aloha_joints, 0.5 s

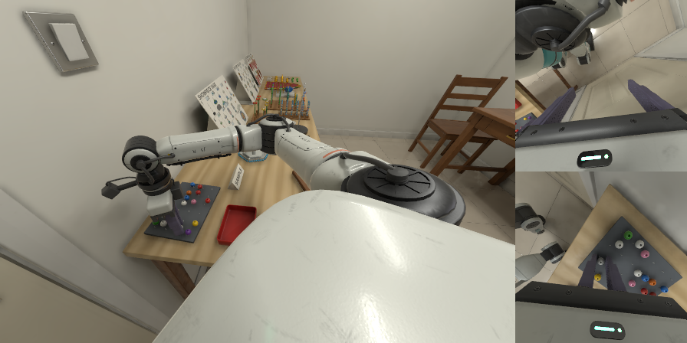R joints 75 45 -78 100 -100 93 2, 468 -216 25, 0 0 -100, 79 -62 -1, 22. L joints 21 117 29 136 -35 101 -126, 195 285 290, 0 0 -100, 0 100 0, 128. Torso joints 286. Base. Head -60 39. Camera 113 -74 486, 39 -67 -63, -87 -50 0
[0.358, 2.035, 0.506, 2.376, -0.610, 1.764, -2.197, 1.00, 1.302, 0.785, -1.362, 1.745, -1.748, 1.619, 0.034, 0.17, 0.286, 0.000, 0.000, 0.000, -1.045, 0.688]

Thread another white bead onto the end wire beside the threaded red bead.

[0.358, 2.034, 0.506, 2.376, -0.610, 1.764, -2.197, 1.00, 1.330, 0.786, -1.345, 1.753, -1.723, 1.652, 0.039, 0.11, 0.286, 0.000, 0.000, 0.000, -1.045, 0.688]
